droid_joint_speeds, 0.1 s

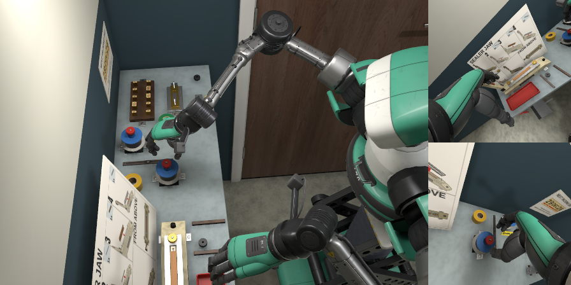R joints 123 40 -112 94 70 -77 85, 615 -192 135, 1 0 -100, 88 -47 1, 49, tips 14 15 124, 24 79 125, 6 79 125, -10 41 61, -22 39 55. L joints 119 65 -74 112 88 -89 39, 482 228 299, 0 0 -100, -99 16 0, 96, tips 15 12 123, 21 -106 124, 4 -106 125, -13 -107 122, -28 -104 102. Torso joints 218. Camera 589 537 1115, -9 -60 -79, -99 16 0

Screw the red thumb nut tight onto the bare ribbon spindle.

[0.31, 0.43, -0.03, 0.58, 0.12, 0.19, -0.42, 0.48, 0.000, 0.000, 0.000, 0.000, 0.000, 0.000, 0.000, 0.000, 0.000, 0.000, 0.000, 0.000, 0.000, 0.000, 0.000, 0.01, -0.01, 0.00, 0.00, 0.00, -0.01, 0.00, 0.00, 0.000, 0.000, 0.000, 0.000, 0.000, 0.000, 0.000, 0.000, 0.000, 0.000, 0.000, 0.000, 0.000, 0.000, 0.000, -0.002]
